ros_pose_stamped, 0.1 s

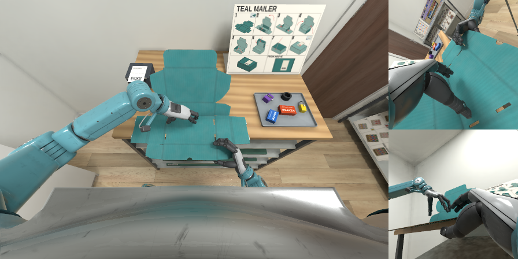R 310 -86 8, 36 93 -13, 66 -15 74, 56, tips 15 12 124, 21 82 125, 4 82 125. L 429 54 52, 23 3 -97, -6 100 2, 96, tips 15 10 124, 21 -104 125, 4 -104 125. Base. Head 0 62. Camera 124 0 549, 47 0 -88, 0 -100 0
right_pose: {position: {x: 0.3098, y: -0.0859, z: 0.0077}, orientation: {x: -0.393, y: -0.641, z: -0.648, w: 0.121}}
right_gripper: {position: 0.0557}
right_thumb: {thumb_x: 0.0154, thumb_y: 0.0115, thumb_z: 0.1242}
right_index: {index_x: 0.0212, index_y: 0.0824, index_z: 0.1252}
right_middle: {middle_x: 0.0041, middle_y: 0.0822, middle_z: 0.1252}
left_pose: {position: {x: 0.4286, y: 0.0536, z: 0.0518}, orientation: {x: -0.028, y: 0.993, z: 0.011, w: 0.114}}
left_gripper: {position: 0.0960}
left_thumb: {thumb_x: 0.0153, thumb_y: 0.0104, thumb_z: 0.1236}
left_index: {index_x: 0.0211, index_y: -0.1037, index_z: 0.1249}
left_middle: {middle_x: 0.0040, middle_y: -0.1041, middle_z: 0.1253}
base: {forward: 0.0000, left: 0.0000, turn_left: 0.000}
head: {pan: -0.001, tilt: 1.082}

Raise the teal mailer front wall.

right_pose: {position: {x: 0.3101, y: -0.0863, z: 0.0073}, orientation: {x: -0.393, y: -0.642, z: -0.647, w: 0.122}}
right_gripper: {position: 0.0563}
right_thumb: {thumb_x: 0.0155, thumb_y: 0.0112, thumb_z: 0.1242}
right_index: {index_x: 0.0208, index_y: 0.0828, index_z: 0.1252}
right_middle: {middle_x: 0.0041, middle_y: 0.0826, middle_z: 0.1252}
left_pose: {position: {x: 0.4366, y: 0.0528, z: 0.0453}, orientation: {x: -0.001, y: 0.999, z: -0.006, w: 0.053}}
left_thumb: {thumb_x: 0.0154, thumb_y: 0.0102, thumb_z: 0.1237}
left_index: {index_x: 0.0217, index_y: -0.1033, index_z: 0.1251}
left_middle: {middle_x: 0.0040, middle_y: -0.1043, middle_z: 0.1253}
